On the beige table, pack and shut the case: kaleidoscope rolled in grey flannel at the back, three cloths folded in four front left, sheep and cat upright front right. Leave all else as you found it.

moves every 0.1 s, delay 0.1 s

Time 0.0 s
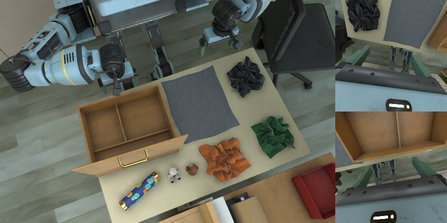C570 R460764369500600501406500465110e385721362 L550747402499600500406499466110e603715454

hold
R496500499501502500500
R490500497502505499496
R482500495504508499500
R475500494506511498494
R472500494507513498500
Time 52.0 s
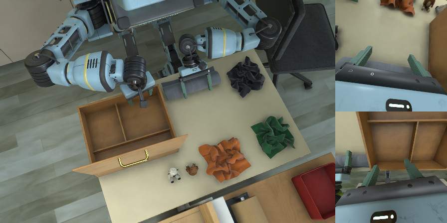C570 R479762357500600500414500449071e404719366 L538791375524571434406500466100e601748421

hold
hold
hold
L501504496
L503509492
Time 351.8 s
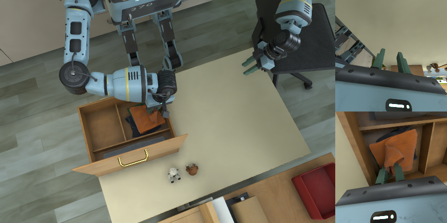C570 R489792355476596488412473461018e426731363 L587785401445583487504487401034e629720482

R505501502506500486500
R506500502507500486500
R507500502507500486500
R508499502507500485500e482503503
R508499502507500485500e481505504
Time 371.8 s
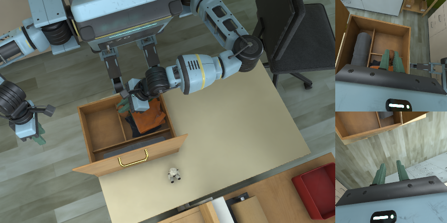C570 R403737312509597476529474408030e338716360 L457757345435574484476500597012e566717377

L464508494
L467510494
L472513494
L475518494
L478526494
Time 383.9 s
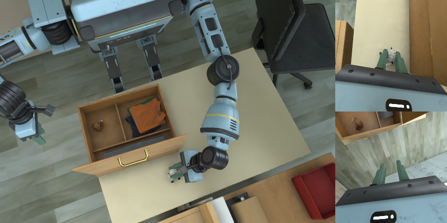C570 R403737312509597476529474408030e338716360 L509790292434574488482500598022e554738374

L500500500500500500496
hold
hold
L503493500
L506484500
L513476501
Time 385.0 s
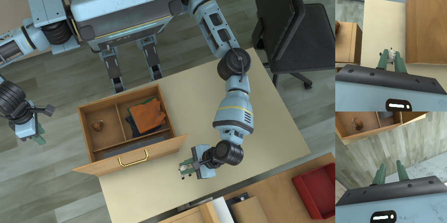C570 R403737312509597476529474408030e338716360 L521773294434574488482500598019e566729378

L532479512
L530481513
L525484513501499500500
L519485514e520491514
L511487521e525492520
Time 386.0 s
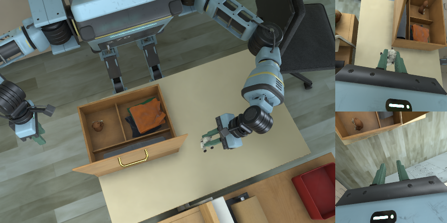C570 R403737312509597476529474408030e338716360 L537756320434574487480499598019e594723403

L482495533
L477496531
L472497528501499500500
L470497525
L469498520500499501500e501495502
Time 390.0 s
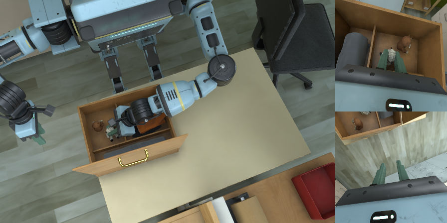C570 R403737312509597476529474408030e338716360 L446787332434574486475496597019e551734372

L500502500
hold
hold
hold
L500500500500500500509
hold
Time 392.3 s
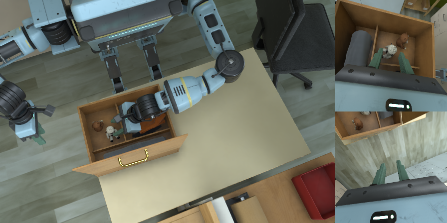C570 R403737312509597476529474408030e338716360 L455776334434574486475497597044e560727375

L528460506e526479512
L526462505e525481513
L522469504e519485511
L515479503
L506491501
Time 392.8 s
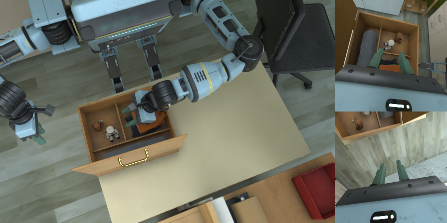C570 R403737312509597476529474408030e338716360 L468758337434574486476497597044e572718381

hold
hold
hold
R505493497501500499500 L508497502
R511484493502499497497 L518494505
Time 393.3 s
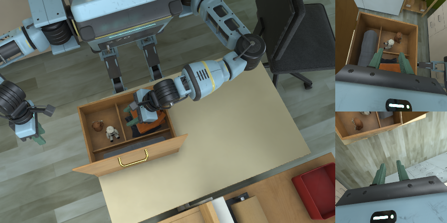C570 R404736311510597476529475408030e339716358 L469757337434574486476497597044e573718382

R519476490503498496500 L528490508
R524472488503498495500 L534489510
R527471486504499494500 L536489511e528497525
R528473486504499494500 L536491511e525497525
R529476486504498494500 L534493510e523499525
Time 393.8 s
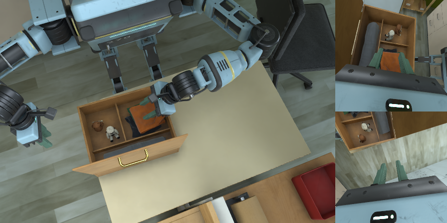C570 R417721305520597483529478407027e351711345 L487752343434574486476497597044e587716394

R531479487504498495497e525483482 L532497510501500500500e522503525
R532480488504499496500e525479484 L530499509e520505524
R534481489504499496500e526479486 L529500509e517504523
R536483490504499496500e529482485 L528500508e516503523
R537484490504500497500e533485485 L527502507e514503522
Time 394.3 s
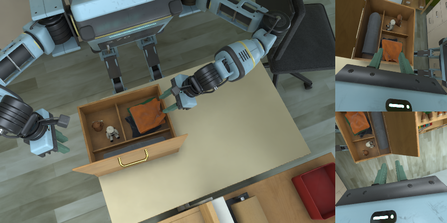C570 R435710298528596492530484406024e367701336 L504751348434574486476497597044e597718407

R538486490505500497500 L527502508e513503522
R539488490505499496500 L527502508e513503524
R539491489505499496497 L527502508
R539494489505500497500 L527502507
R538499488506500498500 L529504508
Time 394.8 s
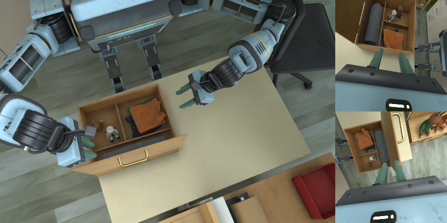C570 R457705293534594503530492405021e387696329 L519752353434574486476497597044e603720420

R537501488507500499500 L531505509
R537504487509500501500 L532508510
R536506487509500501500 L531510509
R529507489507500500500 L525509508
R520507492505500500500 L518507506e503499514
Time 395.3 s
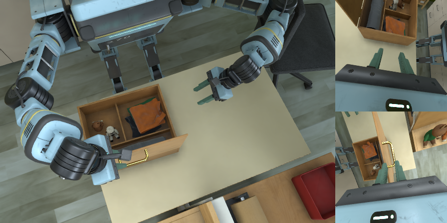C570 R476707286533593517531507405021e414692328 L535756358434574486476497597044e607723433

R509504495 L509504503
hold
hold
R500500500
hold
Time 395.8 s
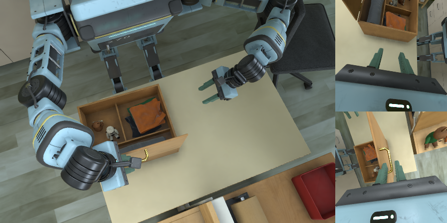C570 R478708285533592519531509405021e419692329 L537757359435574486476497597044e607723435

R499502501
R498505501
R500509501
R504512502
R506515503
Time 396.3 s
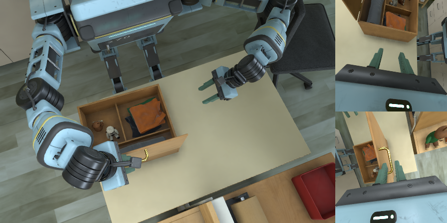C570 R479712286533592519531508405021e416695328 L537757359435574486476497597044e607722435

R506516504
R505516503
R505515503e494507498
R504512502
R503508502
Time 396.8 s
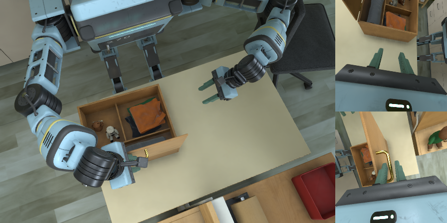C570 R482720288533592519531508405021e413700326 L537757358435574486476497597044e607723435

R502505501
hold
hold
hold
R499500501500500500494
R499500502
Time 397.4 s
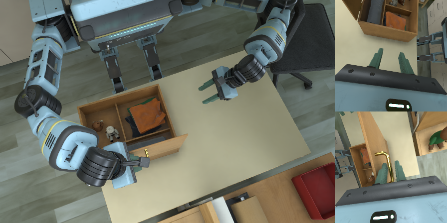C570 R482721288533592519531508405019e412701326 L537757359435574486476497597044e607723435

R500500501500500500495
hold
R500500500500500500497
hold
R500500499500500500497
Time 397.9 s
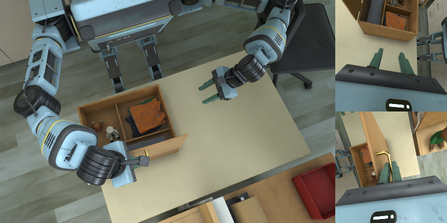C570 R482721289533592519531508405008e412701326 L537757359435574486476497597044e607723435

hold
hold
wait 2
R499499502
R498498505
R497498509
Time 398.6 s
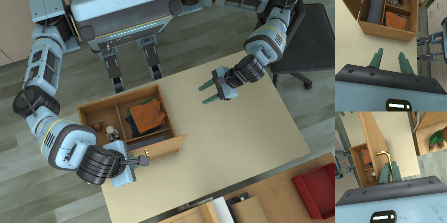C570 R482721289534592519530508405008e411701326 L537757358435574486476497597044e607723435

R496497511
R497498508
hold
hold
hold
R498499507
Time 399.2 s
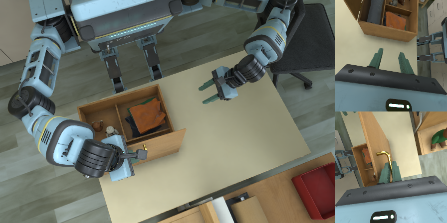C570 R481720292534592519530508405008e408702325 L537757358435574486476497597044e607723435

R495498514
R493498520
R492498523
R491500526e481502500
R491501528e480501502
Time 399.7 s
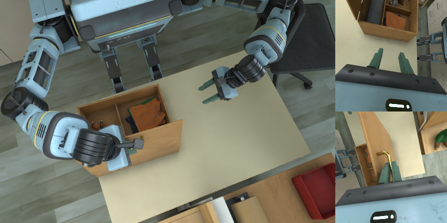C570 R478719301534592518530508405008e399703325 L537757359434574486476497597044e607723435

R490503529e481502502
R490504529
R490506528
R490507527
R490509528
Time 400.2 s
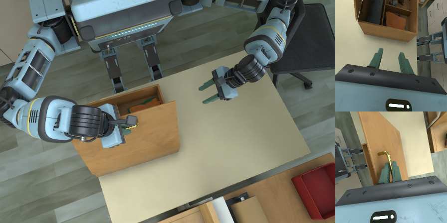C570 R473721317534592518530508405008e388706327 L537757359434574486476497597044e607723435

R490510528
R490511526501499501500
R491513526e486503504
R491515525503499502500
R491516525504499502500
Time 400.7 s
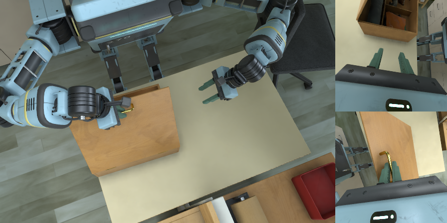C570 R468727332534592519530509405008e380709329 L537757359434574486476497597044e607723435

R491517524503499502500
R491518523503499501500
R492520521504499501500
R492521520504499502500
R492523519503499502500
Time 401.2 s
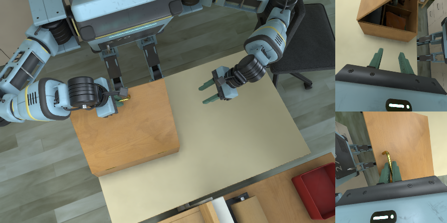C570 R464737345532591525530515406008e375715330 L537757359434574486476497597044e607723435

R493523518503499502500
R493524516503499502500e492509503
R493525515503499501500e492510504
R494524513503500501500e492509504
R495523511503500501500e495510503
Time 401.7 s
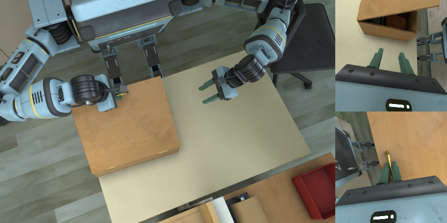C570 R461750355530591530530521407008e370720332 L537757359434574486476497597044e607723435

R496521508503500501500
R496520507
R497517505501500501500
R497514503
R498509501
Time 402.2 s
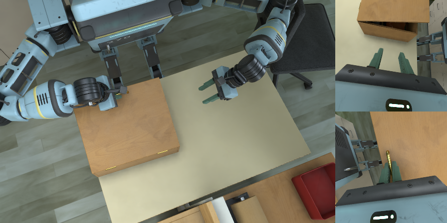C570 R459760360529590533530524408008e368725333 L537757359435574486476497597044e607723435

hold
hold
hold
R499505500
R498511503
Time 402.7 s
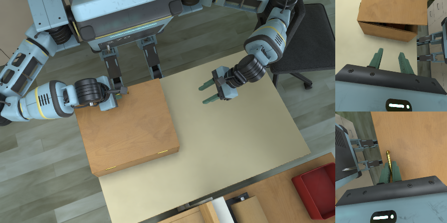C570 R459762361529590533530524408008e368726333 L537757359435574486476497597044e607723435

R498515503
R498516503501500501500
R498516503
R499516502
R499513501501500500500
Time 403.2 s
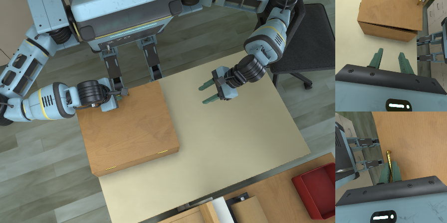C570 R458771363528590534530525408008e367730334 L537757358435574486476497597044e607723435

R499510501
R499509500
R499507500
R499505499
R499504499
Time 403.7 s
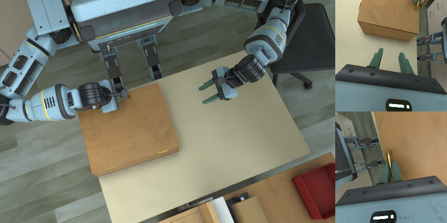C570 R458775364528590534530526408008e367733335 L537757359435574486476497597044e607723435

R500503499
hold
hold
R499501499500501500512
R499500500500501500518
R499499499
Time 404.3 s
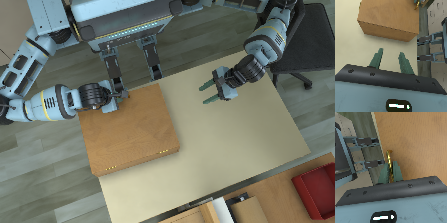C570 R457775364528589535530526408024e366733335 L537757359435574486476497597044e607723435

R500497497500500500504
R499493496e499492500
R497488495500500500506
R494481493
R491475491500500500508
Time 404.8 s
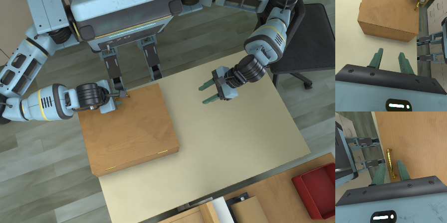C570 R456770361529589534530526408034e365729336 L537757359435574486476497597044e607723435

R490470489
R489466487500500500508
R488462485
R488462487500500500505
R486464490
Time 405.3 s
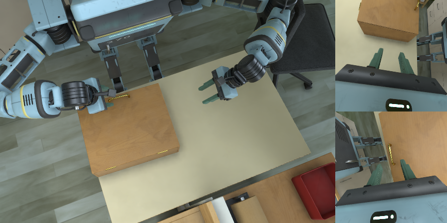C570 R450750354529590534529526408055e360721338 L537757359435574486476497597044e607723435

R485468494e493484506
R490480498
R497493500
hold
hold
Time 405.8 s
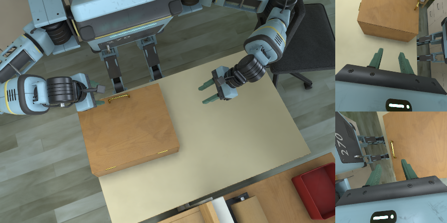C570 R446741353529589534529526408055e358717339 L537757359435574486476497597044e607723435

hold
R500501500
hold
R500501499
hold
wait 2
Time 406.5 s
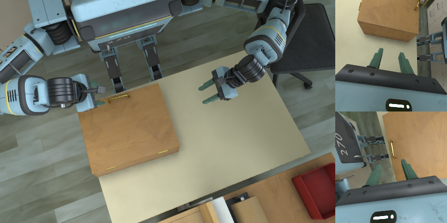C570 R446742352529589534529526408055e358717339 L537757359435574486476497597044e607723435

hold
hold
hold
hold
hold
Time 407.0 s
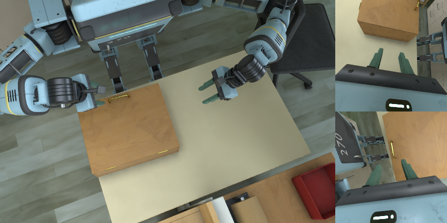C570 R446742352529589534529526408055e358717339 L537757359435574486476497597044e607723435

done
